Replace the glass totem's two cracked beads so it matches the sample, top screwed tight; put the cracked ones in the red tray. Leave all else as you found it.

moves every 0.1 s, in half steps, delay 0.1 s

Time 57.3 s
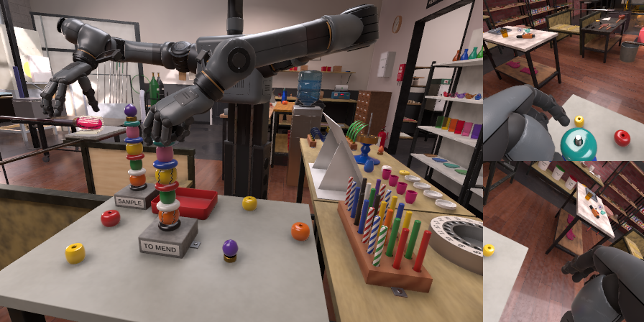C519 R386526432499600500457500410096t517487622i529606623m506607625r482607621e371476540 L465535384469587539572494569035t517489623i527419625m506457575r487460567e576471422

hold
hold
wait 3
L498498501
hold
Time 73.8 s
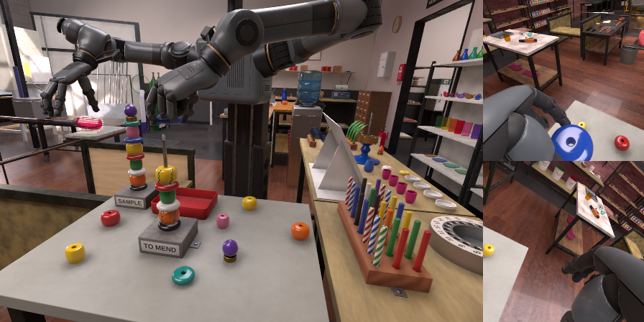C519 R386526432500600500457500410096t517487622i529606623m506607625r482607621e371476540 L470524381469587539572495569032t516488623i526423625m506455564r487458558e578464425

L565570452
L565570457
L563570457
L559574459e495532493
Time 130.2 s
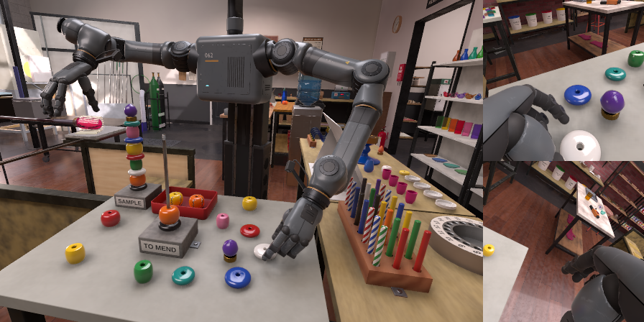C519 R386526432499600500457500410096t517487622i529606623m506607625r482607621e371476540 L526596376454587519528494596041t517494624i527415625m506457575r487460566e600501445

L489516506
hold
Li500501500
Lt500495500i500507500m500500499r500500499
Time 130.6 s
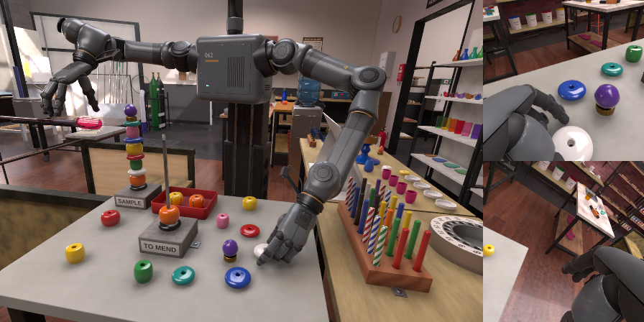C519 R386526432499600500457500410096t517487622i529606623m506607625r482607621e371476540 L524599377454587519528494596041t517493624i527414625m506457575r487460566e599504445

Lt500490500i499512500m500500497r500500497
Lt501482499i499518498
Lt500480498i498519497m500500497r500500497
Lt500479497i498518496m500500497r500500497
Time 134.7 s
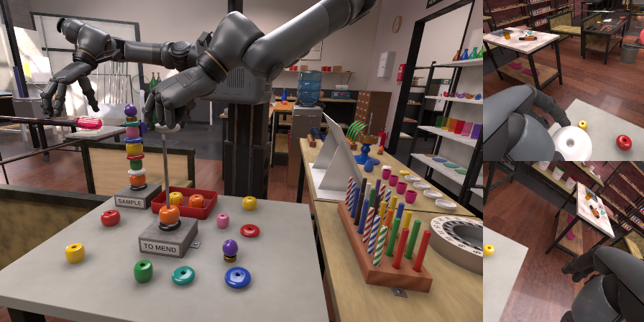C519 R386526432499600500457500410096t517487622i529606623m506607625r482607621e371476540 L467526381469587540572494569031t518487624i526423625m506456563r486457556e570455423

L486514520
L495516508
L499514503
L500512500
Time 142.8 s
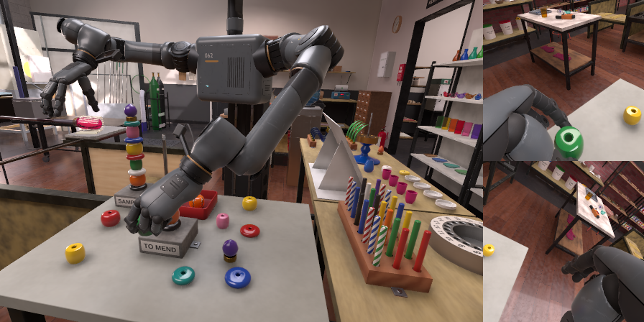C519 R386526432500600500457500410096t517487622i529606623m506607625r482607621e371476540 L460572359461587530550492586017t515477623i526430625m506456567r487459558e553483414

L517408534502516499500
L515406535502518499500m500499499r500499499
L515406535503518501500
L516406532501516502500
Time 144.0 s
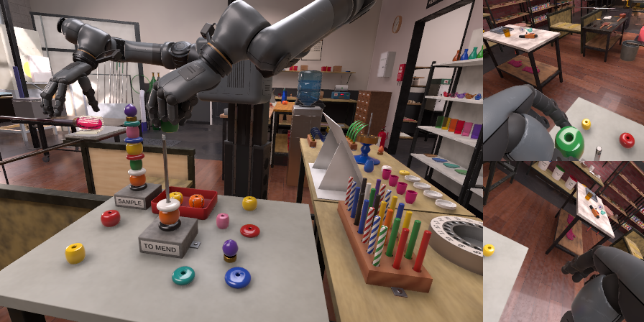C519 R386526432500600500457500410096t517487622i529606623m506607625r482607621e371476540 L470523378471587541572491569018t516477624i526430625m506455564r486458556e570454424

hold
L495500510
L486502520
L478502532
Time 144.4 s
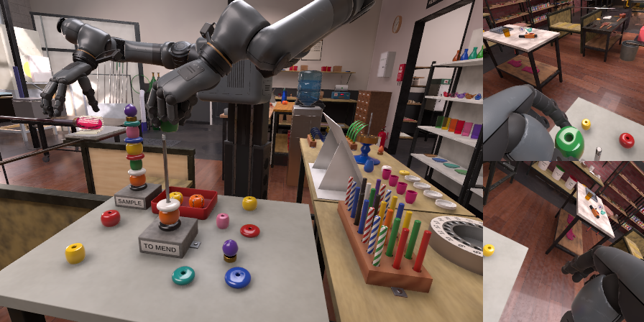C519 R386526432499600500457500410096t517487622i529606623m506607625r482607621e371476540 L469523378471587541572491569018t516477624i526430625m506455564r486458556e570454424

L472502540
L478508532
L486514520
L495516508
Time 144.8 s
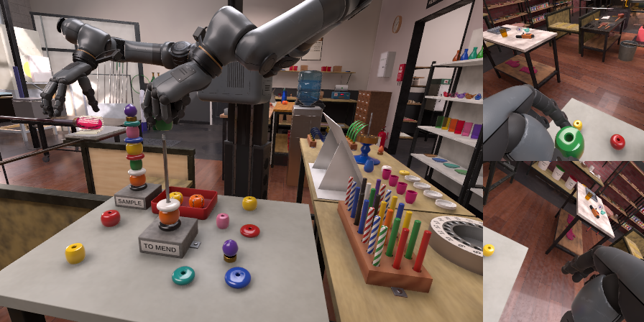C519 R386526432500600500457500410096t517487622i529606623m506607625r482607621e371476540 L464524385471587541572491569018t516477624i526430625m506455564r486458556e568452424

L499514503
L500512500
L500510500
hold
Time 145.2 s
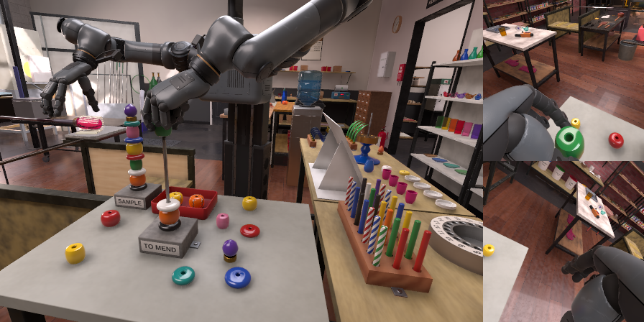C519 R386526432499600500457500410096t517487622i529606623m506607625r482607621e371476540 L463528386471587541572491569018t516477624i526430625m506455564r486458556e568453423

hold
hold
hold
L503514501
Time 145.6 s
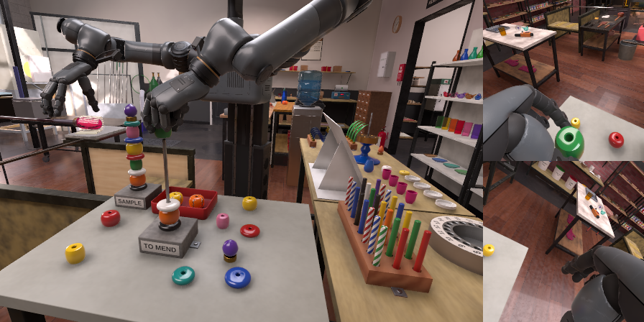C519 R386526432500600500457500410096t517487622i529606623m506607625r482607621e371476540 L463528386471587541572491569018t516477624i526430625m506455564r486458556e568454423

L501534502
L500560500
L499578498
L500588500
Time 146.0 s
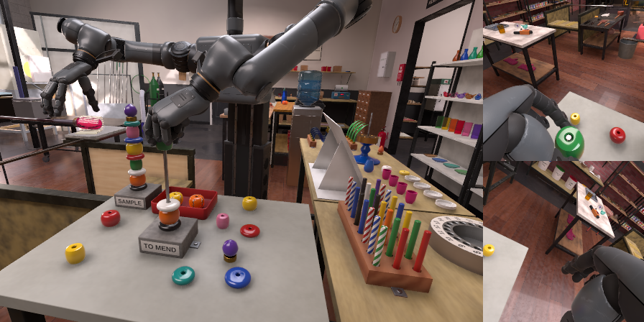C519 R386526432499600500457500410096t517487622i529606623m506607625r482607621e371476540 L463538386472587541572491569018t516477624i526430625m506455564r486458556e567458421

L500590500
L502592499
L501586502
L501572502
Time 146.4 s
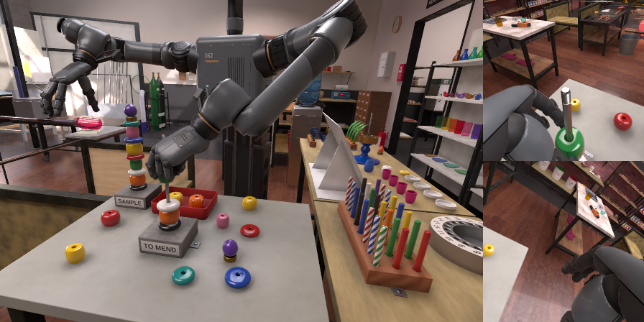C519 R386526432499600500457500410096t517487622i529606623m506607625r482607621e371476540 L463557386471586541572491569018t516477624i526430625m506455564r486458556e564470418

L500554500
L500534500
L501520502
hold
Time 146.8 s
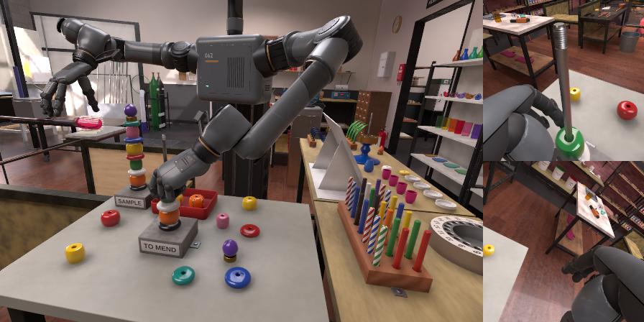C519 R386526432499600500457500410096t517487622i529606623m506607625r482607621e371476540 L463568386471586541572491569018t516477624i526430625m506455564r486458556e563479417

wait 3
Lt502490498i499509498
Lt499500500i500501500
L500498500t500501500i500499500
L502496499t500501500i500499500
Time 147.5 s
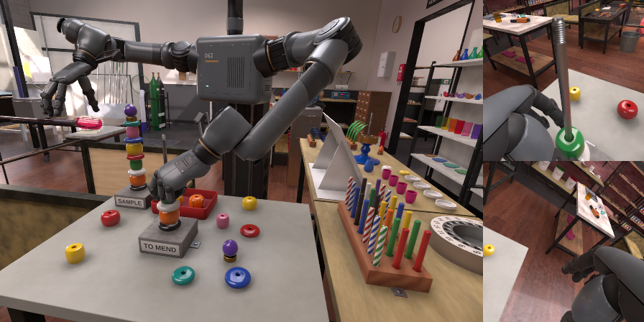C519 R386526432499600500457500410096t517487622i529606623m506607625r482607621e371476540 L463568386471586541572491569020t516479624i526429625m506455564r486458556e563480417

L508494488t500502500i500498500
L521492477t500502500i500498500
L547496472t501509500i501492500m500501504r500501504
L572506475t501513500i501487500m500500506r500502506
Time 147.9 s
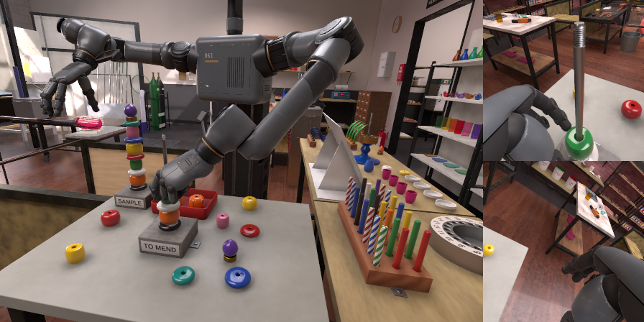C519 R386526432500600500457500410096t517487622i529606623m506607625r482607621e371476540 L465567384471587541572491569023t516480624i526427625m506455564r486458556e564480417

L588526495498500501500m500500506r500502507
L592544519m500500506r500501506
L592550530m500501505r500500504
L593550532501500502500m500501504r500500503
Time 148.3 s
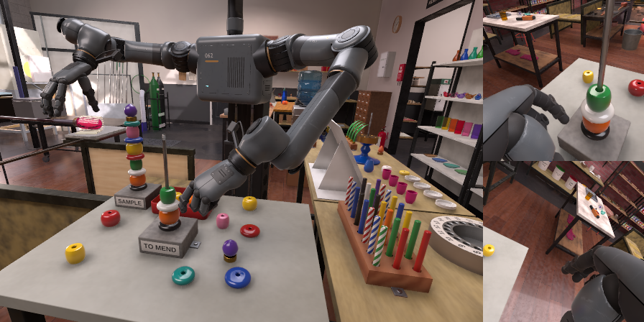C519 R386526432500600500457500410096t517487622i529606623m506607625r482607621e371476540 L485574383471587540572492569041t517493624i527414625m506456571r487460564e576483422

L593550532
L593552532
L588550529498500501500
L583546527
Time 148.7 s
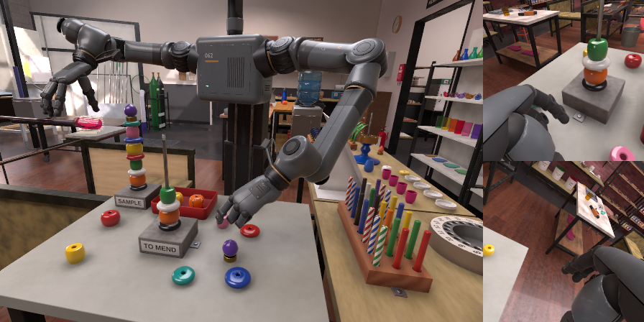C519 R386526432500600500457500410096t517487622i529606623m506607625r482607621e371476540 L505585389470587540572493569041t517493624i527414625m506457574r487460567e589488431

L562534522
L537520514
L517510506
hold
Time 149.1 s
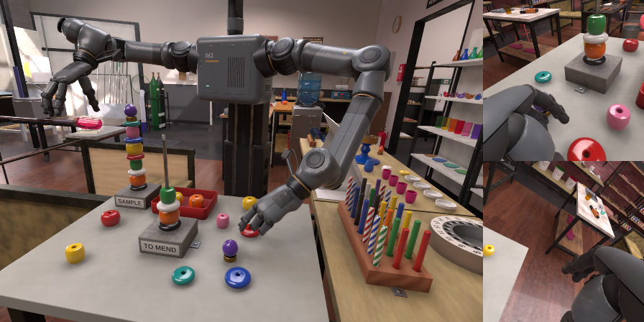C519 R386526432499600500457500410096t517487622i529606623m506607625r482607621e371476540 L517591393470587539572494569041t517493624i527414625m506457574r487460567e596491437

hold
hold
L498508505
L493518511
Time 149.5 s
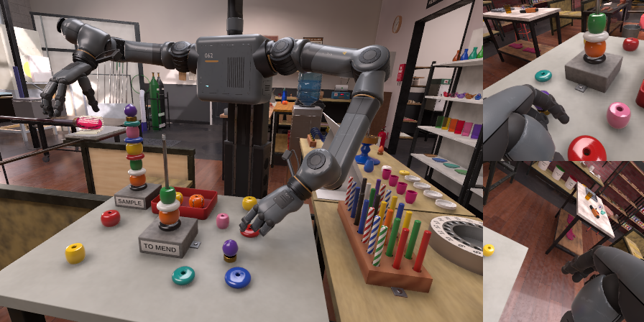C519 R386526432499600500457500410096t517487622i529606623m506607625r482607621e371476540 L517591393470587539572494569041t517493624i527414625m506457574r487460567e596491438

L489528517
L487534518
L489530515
L493520511
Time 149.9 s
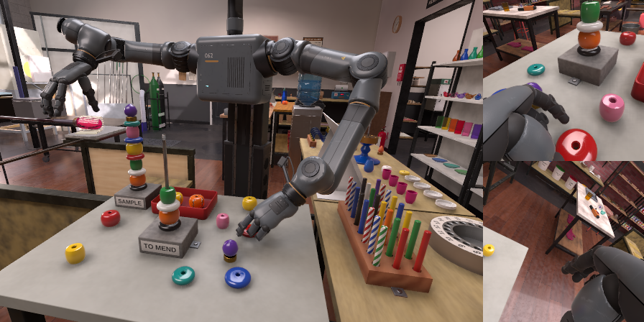C519 R386526432500600500457500410096t517487622i529606623m506607625r482607621e371476540 L515598396470587539572494569041t517493624i527414625m506457574r487460567e595496438

L496510508
L499504503
hold
hold
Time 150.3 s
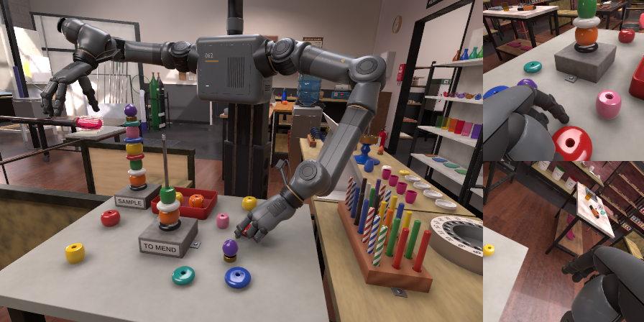C519 R386526432499600500457500410096t517487622i529606623m506607625r482607621e371476540 L514599397469587539572494569041t517493624i527414625m506457574r487460567e595498438

Lt500499500i500503500
Lt500497500i500505500
hold
Li500505500
Lt500498500i500505500
Lt500498500
Lt500498500i500505500
Lt500497500i500505500
L503502501500500500500
Lt499497500i499505500
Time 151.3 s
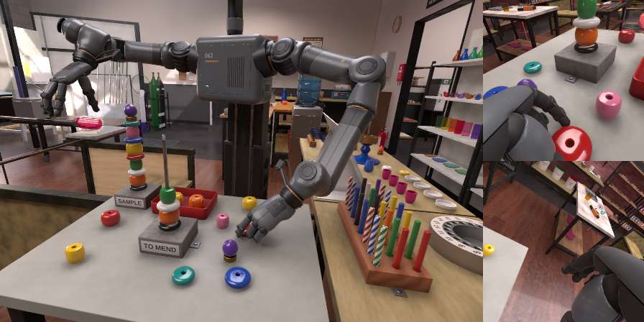C519 R386526432500600500457500410096t517487622i529606623m506607625r482607621e371476540 L514599397469587539572494569035t517490624i527420625m506457574r487460567e595498438

hold
Lt500490499i499511498m500500498r500500498
Lt501482498i499518496m500500497r500500497
Lt501480498i499519496
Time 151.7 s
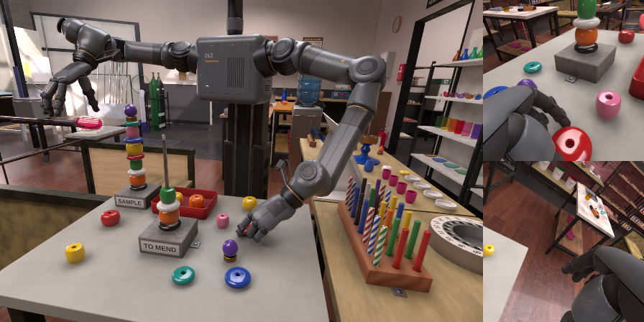C519 R386526432500600500457500410096t517487622i529606623m506607625r482607621e371476540 L514599398469587539572494569034t517489624i526422625m506457574r487460567e595498438

L500500500t501478497i498520496m500500497r500500497
L499490498m500500497r500500497
L499474498m500500497
L497446497t504479497m500500497r500500497
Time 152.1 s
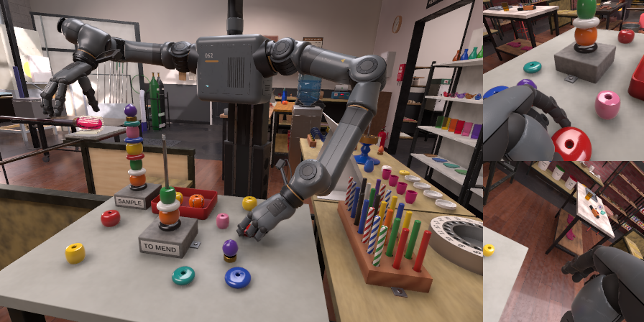C519 R386526432499600500457500410096t517487622i529606623m506607625r482607621e371476540 L514599398469587539572494569031t516488624i526424625m506456571r487460563e595497438

L492424496
L477414489m500500497r500499497
L460414483
L449418477
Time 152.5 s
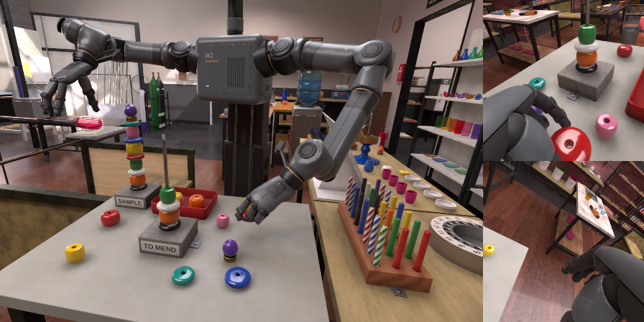C519 R386526432499600500457500410096t517487622i529606623m506607625r482607621e371476540 L512584396469587539572494569031t515487623i526424625m506456567r487460559e597486438

L443422472m500499498r500499498
L442422470
L443420472
L443420474
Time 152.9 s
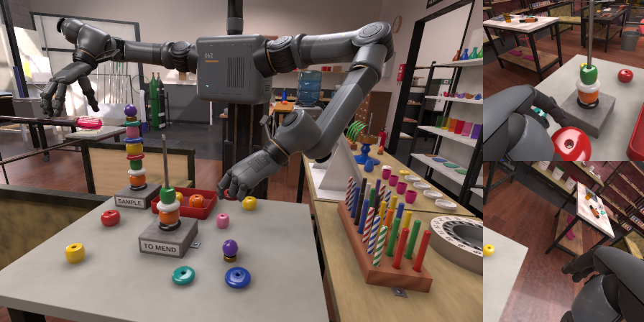C519 R386526432499600500457500410096t517487622i529606623m506607625r482607621e371476540 L500567391470587539572494569031t515487623i526424625m506456564r487458557e592477433

L442422475t505480497r500499500
L441422473501500502500
L443422472
L443420472
